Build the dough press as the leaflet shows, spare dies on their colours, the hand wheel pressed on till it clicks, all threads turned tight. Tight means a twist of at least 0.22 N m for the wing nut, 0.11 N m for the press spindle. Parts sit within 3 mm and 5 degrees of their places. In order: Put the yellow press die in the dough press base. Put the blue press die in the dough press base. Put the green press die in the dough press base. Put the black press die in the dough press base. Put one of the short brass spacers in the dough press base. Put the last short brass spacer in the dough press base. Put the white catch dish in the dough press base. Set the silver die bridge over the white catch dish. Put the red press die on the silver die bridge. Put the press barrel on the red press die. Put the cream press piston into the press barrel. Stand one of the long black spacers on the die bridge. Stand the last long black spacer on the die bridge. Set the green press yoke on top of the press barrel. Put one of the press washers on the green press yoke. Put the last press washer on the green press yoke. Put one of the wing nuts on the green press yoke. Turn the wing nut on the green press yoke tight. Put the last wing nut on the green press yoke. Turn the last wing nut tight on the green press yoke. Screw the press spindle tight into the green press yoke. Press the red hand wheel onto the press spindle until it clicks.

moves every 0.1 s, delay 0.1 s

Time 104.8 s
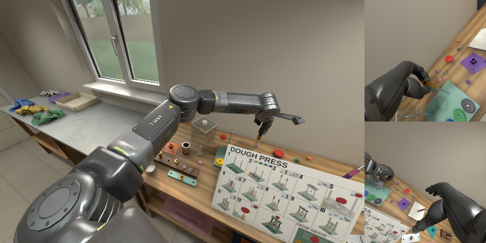C537 R631537311500600500542500591096t515488623i521606624m504606625r487607622l472604602e619527220 L600602362503600502430504429008t515464624i524442625m506441625r490457556l478458551e502547336 E540536

L498499499
L498497499
L498497499501500501500
hold
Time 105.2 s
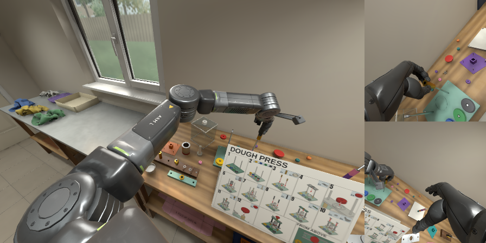C537 R631537311500600500542500591096t515488623i521606624m504606625r487607622l472604602e619527220 L600602362503600502430503429008t515464624i524442625m506441625r490457556l478458551e502547336 E540536

hold
L499498499501500500500
L499500500
L499502500
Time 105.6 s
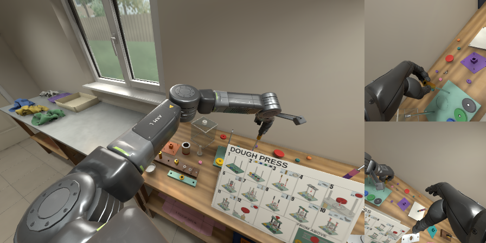C537 R631537311500600500542500591096t515488623i521606624m504606625r487607622l472604602e619527220 L600602362502600503430504429008t515464624i524442625m506441625r490457556l478458551e502547335 E540536

L499503500
hold
L498500499
hold
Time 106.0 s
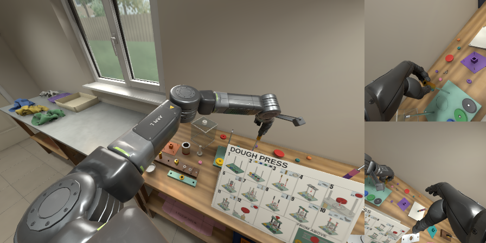C537 R631537311500600500542500591096t515488623i521606624m504606625r487607622l472604602e619527220 L600603362502600503430504429008t515464624i524442625m506441625r490457556l478458551e502548335 E540536

hold
hold
L498503500497500497500
L498507500495501495500
L497510501493501493500
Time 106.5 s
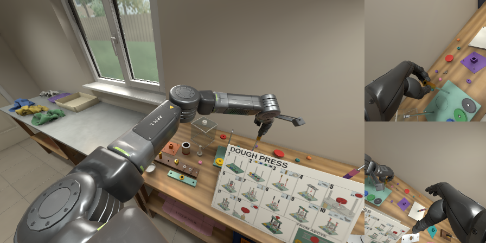C537 R631537311500600500542500591096t515488623i521606624m504606625r487607622l472604602e619527220 L600603362503600502430504429008t515464624i524442625m506441625r490457556l478458551e502548336 E540536

L497510501492500491500
L497512501490500490500
L497512501491501491500
L497513501491501491500
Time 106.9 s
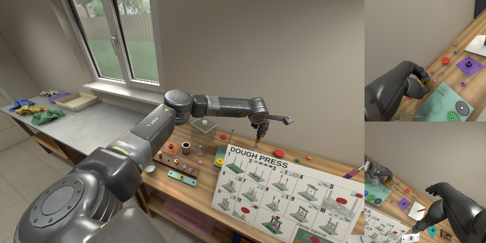C537 R631537311500600500542500591096t515488623i521606624m504606625r487607622l472604602e619527220 L600608362514599491430504429008t515464624i524442625m506441625r490457556l478458551e497553339 E540536

L498513501491500491500
L498513500491500491500e489515503
L498514500491500491500
L498519500493500493500t502485495
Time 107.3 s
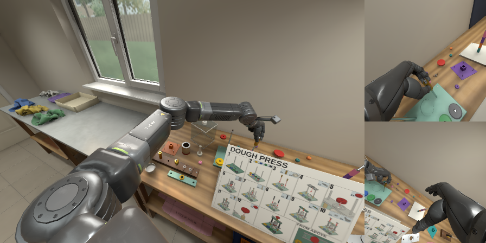C537 R631537311500600500542500591096t515488623i521606624m504606625r487607622l472604602e619527220 L600614362526594479430504429009t514464624i524442625m506440625r490457556l478458551e492560341 E540536

L498527499496500495500
L499532499498500498500
L499535498
L499536498
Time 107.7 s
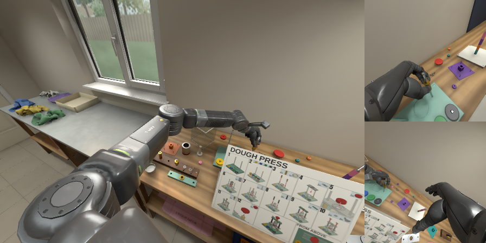C537 R631537311500600500542500591096t515488623i521606624m504606625r487607622l472604602e619527220 L600624362532591473430504429009t514465624i524441625m506440625r490457556l478458551e490568341 E540536

L499536498e507519494
L499535498t503484494i497509497e509518493
L499532498e508518492
L499524498e507515493
